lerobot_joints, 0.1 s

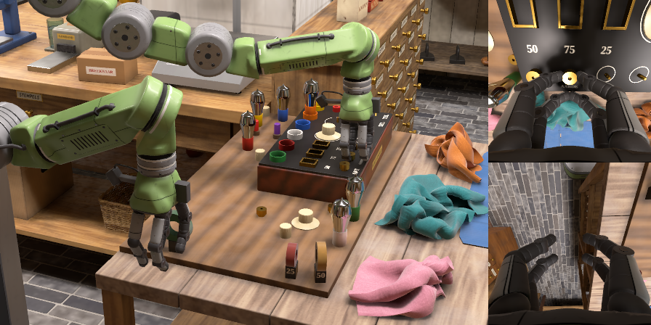R joints -2 -16 94 36 117 151 30, 503 -179 152, 0 0 -100, 0 100 0, 40, tips 18 -28 146, 18 28 146, -18 28 146, -18 -28 146. L joints 20 56 9 35 40 -117 -69, 675 415 102, 7 1 -100, -3 100 1, 15, tips 19 15 146, 18 -15 146, -18 -5 146, -18 5 146. Torso joints 738. Base. Camera 1036 -1121 821, -34 84 -43, 93 38 0
{"right_j1.pos": -2.4, "right_j2.pos": -15.7, "right_j3.pos": 93.9, "right_j4.pos": 35.8, "right_j5.pos": 117.3, "right_j6.pos": 151.0, "right_j7.pos": 29.7, "right_grip.pos": 31, "right_thumb_x.pos": 18.4, "right_thumb_y.pos": -27.8, "right_thumb_z.pos": 146.2, "right_index_x.pos": 18.4, "right_index_y.pos": 27.9, "right_index_z.pos": 146.5, "right_middle_x.pos": -18.4, "right_middle_y.pos": 28.2, "right_middle_z.pos": 146.3, "right_ring_x.pos": -18.4, "right_ring_y.pos": -28.2, "right_ring_z.pos": 146.4, "left_j1.pos": 20.5, "left_j2.pos": 55.7, "left_j3.pos": 9.1, "left_j4.pos": 34.5, "left_j5.pos": 40.4, "left_j6.pos": -117.4, "left_j7.pos": -69.3, "left_grip.pos": 12, "left_thumb_x.pos": 18.7, "left_thumb_y.pos": 15.1, "left_thumb_z.pos": 146.0, "left_index_x.pos": 18.4, "left_index_y.pos": -15.4, "left_index_z.pos": 145.5, "left_middle_x.pos": -18.4, "left_middle_y.pos": -4.7, "left_middle_z.pos": 145.6, "left_ring_x.pos": -18.4, "left_ring_y.pos": 5.3, "left_ring_z.pos": 145.7, "t1.pos": 738.4, "forward.pos": 0.0, "left.pos": 0.0, "turn_left.pos": 0.0}

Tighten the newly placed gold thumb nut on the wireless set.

{"right_j1.pos": -2.4, "right_j2.pos": -15.6, "right_j3.pos": 93.9, "right_j4.pos": 35.7, "right_j5.pos": 117.3, "right_j6.pos": 151.0, "right_j7.pos": 29.7, "right_grip.pos": 32, "right_thumb_x.pos": 18.4, "right_thumb_y.pos": -28.1, "right_thumb_z.pos": 146.3, "right_index_x.pos": 18.4, "right_index_y.pos": 28.2, "right_index_z.pos": 146.5, "right_middle_x.pos": -18.4, "right_middle_y.pos": 28.5, "right_middle_z.pos": 146.5, "right_ring_x.pos": -18.4, "right_ring_y.pos": -28.5, "right_ring_z.pos": 146.5, "left_j1.pos": 20.6, "left_j2.pos": 56.3, "left_j3.pos": 7.6, "left_j4.pos": 35.5, "left_j5.pos": 42.8, "left_j6.pos": -118.9, "left_j7.pos": -92.8, "left_grip.pos": 0, "left_thumb_x.pos": 18.2, "left_thumb_y.pos": -2.3, "left_thumb_z.pos": 137.5, "left_index_x.pos": 18.4, "left_index_y.pos": 9.2, "left_index_z.pos": 133.9, "left_middle_x.pos": -18.4, "left_middle_y.pos": 20.1, "left_middle_z.pos": 130.3, "left_ring_x.pos": -18.4, "left_ring_y.pos": -19.3, "left_ring_z.pos": 131.0, "t1.pos": 738.5, "forward.pos": 0.0, "left.pos": 0.0, "turn_left.pos": 0.0}
